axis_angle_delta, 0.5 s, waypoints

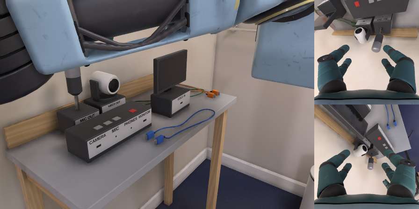R 451 -106 332, 38 23 -89, -74 66 -15, 75, tips 19 -44 131, 19 46 131, -19 46 131, -19 -46 131. L 507 140 312, 51 -44 -74, 33 89 -31, 74, tips 19 44 131, 19 -46 131, -19 -46 131, -19 46 131. Base. Camera -17 545 417, 56 -73 -40, -79 -61 0

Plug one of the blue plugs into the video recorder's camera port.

right position: -3.0 6.8 -0.8; rotation: -0.65 0.36 0.67 22.7; gripper: 3.3; thumb: 0.0 2.3 0.0; index: 0.0 -2.1 0.0; middle: 0.0 -2.1 0.0; ring: 0.0 2.1 0.0
left position: 2.0 -0.1 -8.3; rotation: -0.77 0.51 0.37 22.4; gripper: 3.6; thumb: 0.0 -1.8 0.0; index: 0.0 2.1 0.0; middle: 0.0 2.1 0.0; ring: 0.0 -2.1 0.0
base: 0.0 0.0 0.0
